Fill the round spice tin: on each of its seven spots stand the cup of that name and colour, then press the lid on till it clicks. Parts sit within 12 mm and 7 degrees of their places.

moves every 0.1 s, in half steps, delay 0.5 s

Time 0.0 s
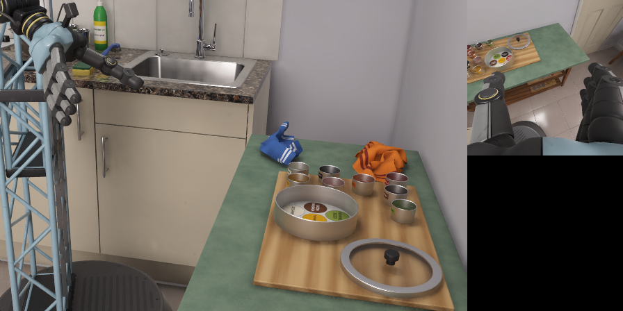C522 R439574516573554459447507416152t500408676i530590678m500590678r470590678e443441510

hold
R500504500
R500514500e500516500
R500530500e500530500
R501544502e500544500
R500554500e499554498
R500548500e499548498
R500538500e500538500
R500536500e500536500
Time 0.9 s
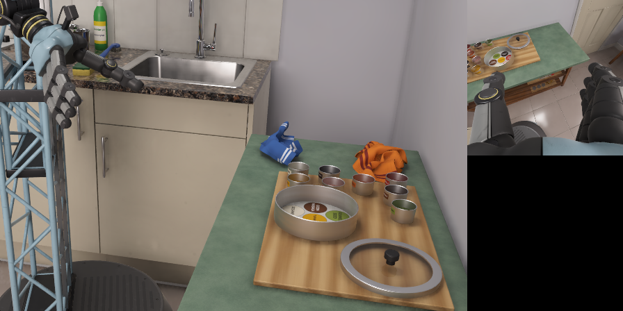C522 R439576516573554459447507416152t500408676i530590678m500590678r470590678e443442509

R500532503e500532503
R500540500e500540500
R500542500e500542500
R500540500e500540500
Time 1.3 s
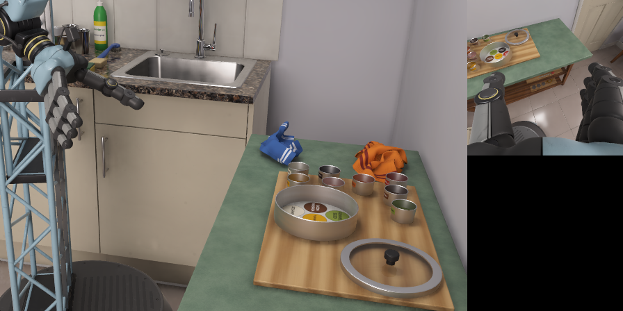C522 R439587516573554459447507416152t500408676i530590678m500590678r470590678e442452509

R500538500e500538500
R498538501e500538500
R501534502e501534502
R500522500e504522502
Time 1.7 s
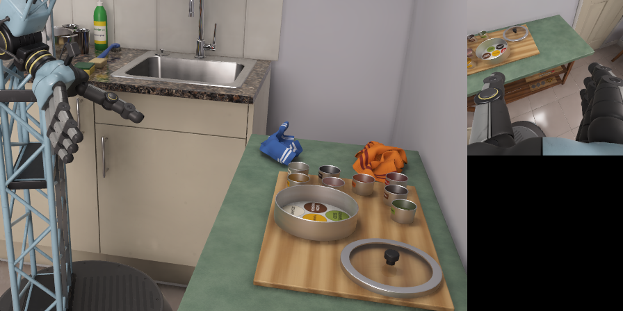C522 R439593516573554458447507416152t500408676i530590678m500590678r470590678e442460509

hold
hold
hold
hold
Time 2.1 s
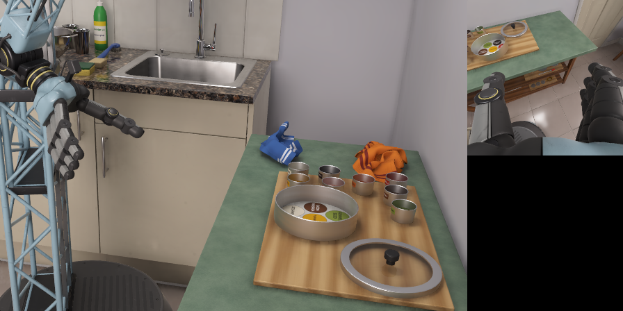C522 R439603516573554459447507416152t500408676i530590678m500590678r470590678e442468509

hold
Ri500502499r500502499
Ri500509496r500509496
Ri500517491r500517491
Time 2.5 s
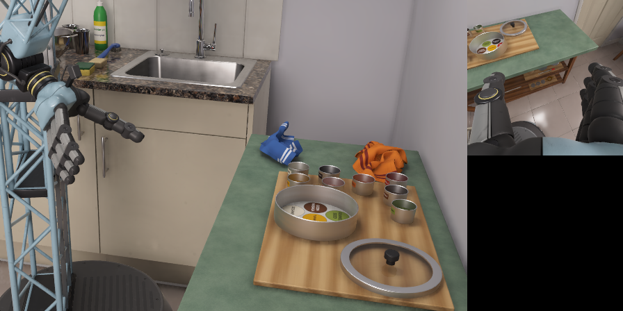C522 R439604516573554459447507416152t500408676i530590678m500590678r470590678e443471510

Ri500523488r500523488
Ri500519488r500519488
Ri500516489r500516489
Ri500510491r500510491
Ri500511490r500511490
Ri500508493r500508493
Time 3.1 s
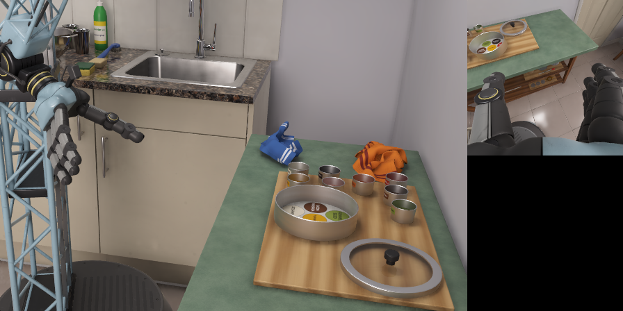C522 R439604516573554459447507416152t500408676i530595676m500590678r470595676e443471510

R509502506t500503500i500505495m500498500r500505495
R533508520502502503500t500506500m500494500
R558516537503504508500t500509500m500491500
R581522552506506511500t500510500m500490500
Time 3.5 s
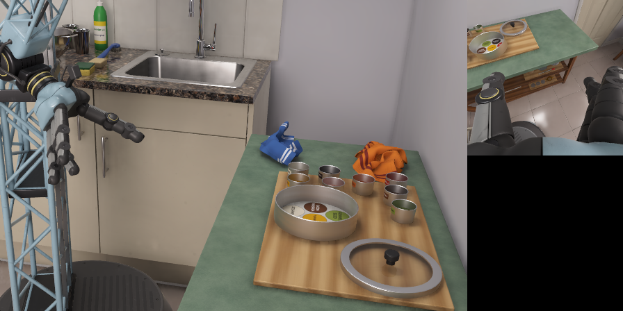C522 R439604516573554459447507416152t500407676i530618663m500590678r470618663e443471510

R593526558506508511500t500510499m500490499e580496533
R597526560506508511500t500509499m500490499e586494538
R595526561506506511500t500507500m500490500e583494541
R596524558506506511500t500506500m500490500e581490545
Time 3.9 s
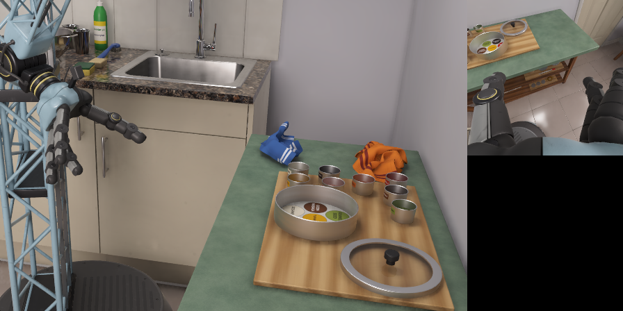C522 R442605517573555458446508416152t500411676i530623658m500587678r470623658e445471510

R594526559506506511500t500506500m500489500e584490549
R595524561507506512500t500507500m500488500e582488556
R597524563507508512500t500508499m500488500e579486559
R597522563506508511500t500508499m500489500e573486558
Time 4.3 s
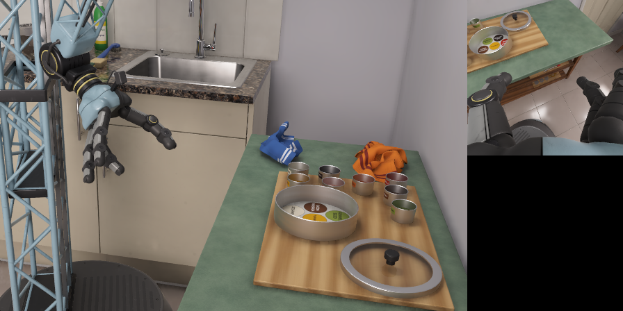C522 R459610528566561457441507419127t500423676i530624657m500574678r470624657e460470516

R595522561506506511500t500509500m500490500
R595522561506506511500t500509500m500495500
R597522560507506512500t500509500m500496500
R597522563507506512500t500509500
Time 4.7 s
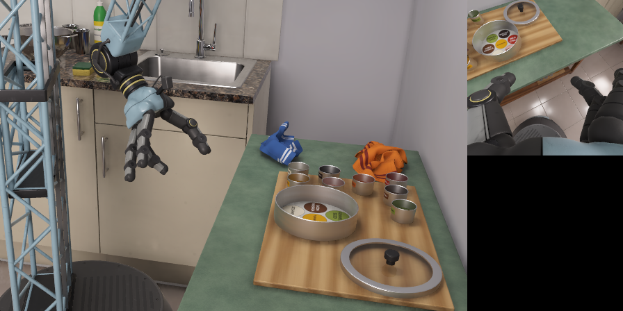C522 R479616540559568457437505422107t500430676i530624657m500561678r470624657e476469526

R597522563506506511500t500509500
R594522562506508511500t500501500i500500501m500495500r500500501
R594520562507508512500t500501500m500499500
R597520563507506512500t500502500
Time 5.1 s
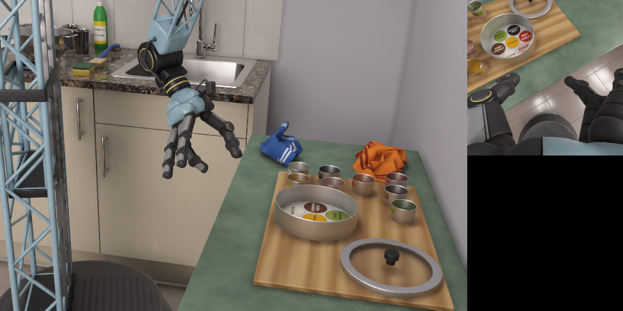C522 R496620551552573457434503425088t500438676i530624657m500549678r470624657e491467539

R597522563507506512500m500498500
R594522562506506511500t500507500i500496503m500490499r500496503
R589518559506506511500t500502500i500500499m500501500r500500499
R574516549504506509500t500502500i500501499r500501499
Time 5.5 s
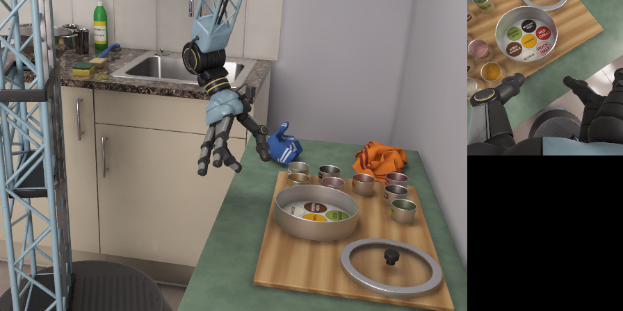C522 R518626566543579457429501430075t500448676i530625656m500546678r470625656e503464553

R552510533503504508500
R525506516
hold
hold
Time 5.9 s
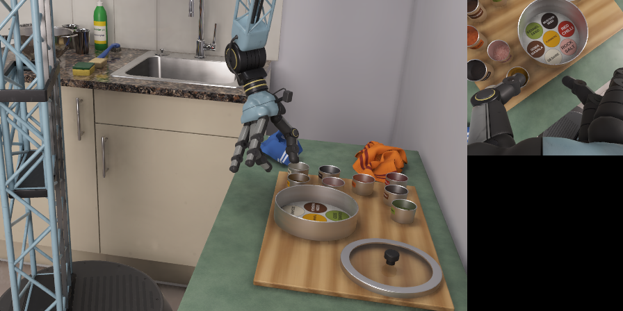C522 R538630579534585459426497433070t500450676i530623658m500543678r470623658e513463568

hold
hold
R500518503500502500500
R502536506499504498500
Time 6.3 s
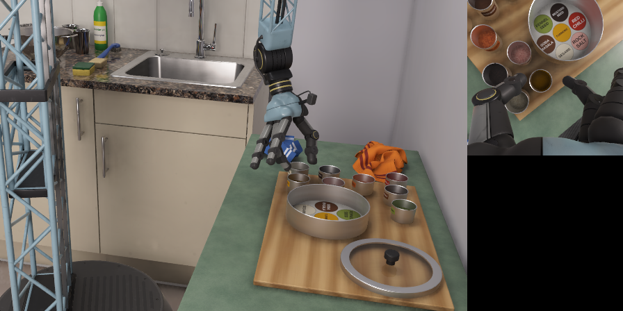C522 R549633587528587460424495435071t500451676i530625657m500546678r470625657e518464578

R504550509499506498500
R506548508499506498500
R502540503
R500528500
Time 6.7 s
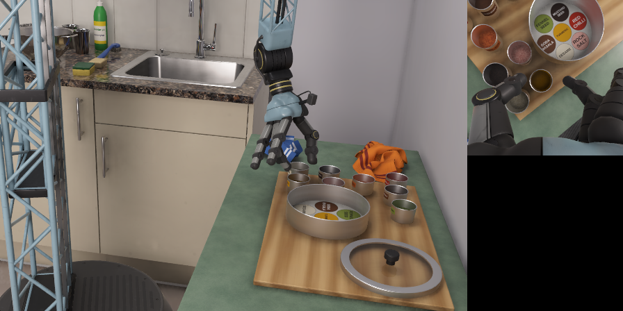C522 R549633587528587460424495435071t500451676i530624657m500546678r470625657e518464578

R500514500
hold
hold
hold
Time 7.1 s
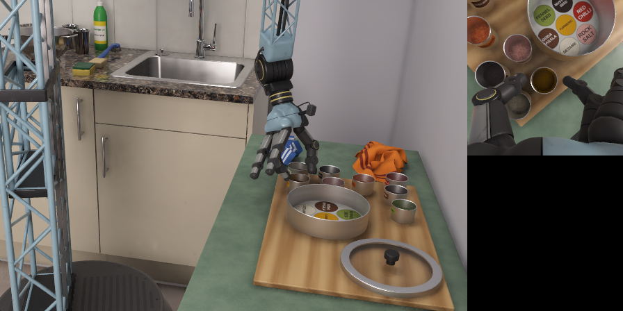C522 R550642588528587458422495438071t500451676i530624657m500546678r470624657e520473580

Rt500510500m500494500
hold
hold
Rm500495501
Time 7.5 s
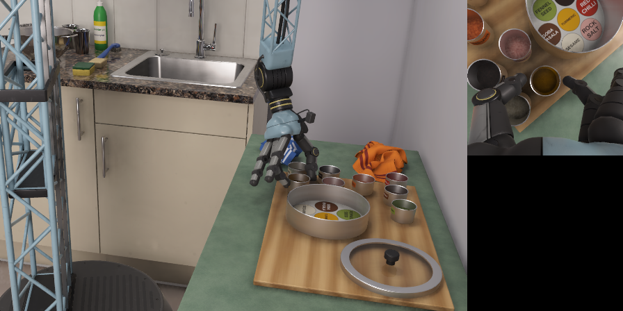C522 R550645588528587458421495438071t500451676i530624657m500546678r470624657e521477580

Rm500495501
Rm500494500
Rt500502500m500493500
Rt500503499
Rt500504499
